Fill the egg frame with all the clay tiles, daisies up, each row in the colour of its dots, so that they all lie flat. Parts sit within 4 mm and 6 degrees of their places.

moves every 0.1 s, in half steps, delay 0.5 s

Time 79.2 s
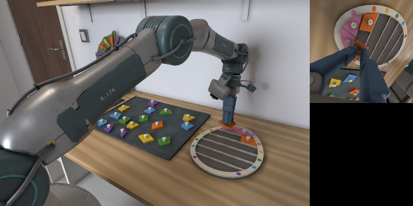C526 R564610423491596473456472415013e505518376

hold
hold
hold
R498508498
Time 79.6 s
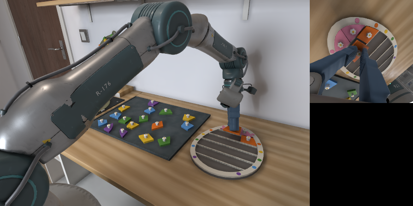C526 R568613417501596472486472405013e504512374

R498518498498500502500
R498522496
R500518498
R500512496
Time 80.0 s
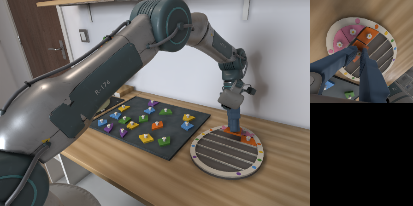C526 R568613416503596472488473404013e503511374

R498506496
R497500494
R499498492500498500500
R501500494491498507500
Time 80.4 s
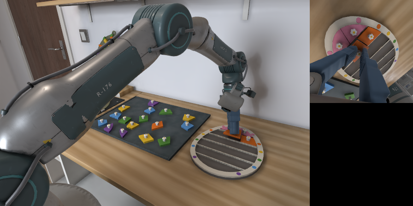C526 R568617416502596471488472405013e504513375

R500502496481500514500
R500506498483500512500
R500504498492500505510
R498498498498500500504
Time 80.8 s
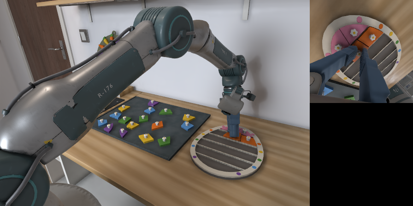C526 R568619416502596471488472405013e504514375

R498496496
hold
hold
hold
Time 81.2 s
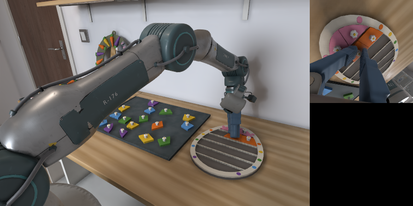C526 R568620415496593463491463408013e507524377

hold
hold
hold
R498480498
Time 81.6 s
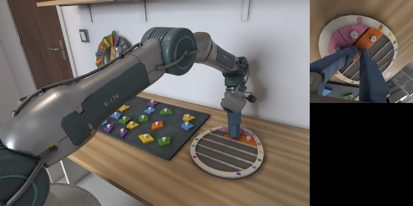C526 R568620415495592462491462408013e507525378

R494462499
R477454506502500500500
R451464517
R423472532
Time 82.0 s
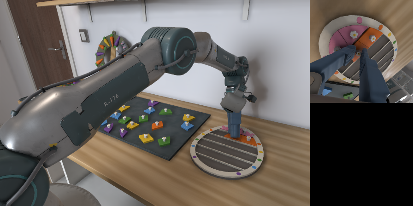C526 R568620415496592462491462408017e507525378

R402480542
R390486545502502500500
R388492546
R388494546
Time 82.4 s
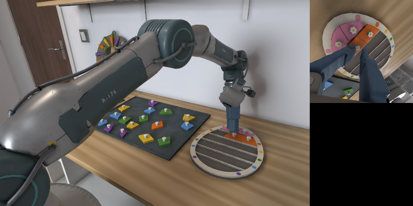C526 R566613416495593463491463408017e506521377

R388498546
R390498545502502500500
R390500545
R390502545
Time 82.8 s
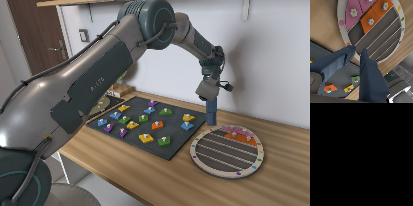C526 R546610425496593463490463408017e496510381

R392506545502500502500
R404512540
R417516533
R442518522502502502500
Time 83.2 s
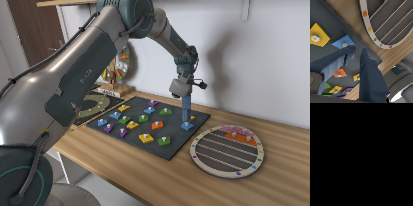C526 R523610435497593464489464407017e484504385

R465514514
R484508506
hold
hold
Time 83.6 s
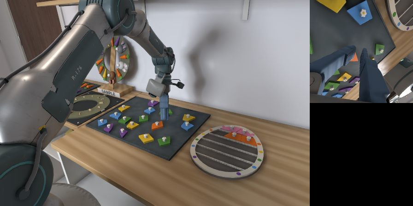C526 R502613443496593465489464407017e473503390

hold
hold
R497510492
R497522488
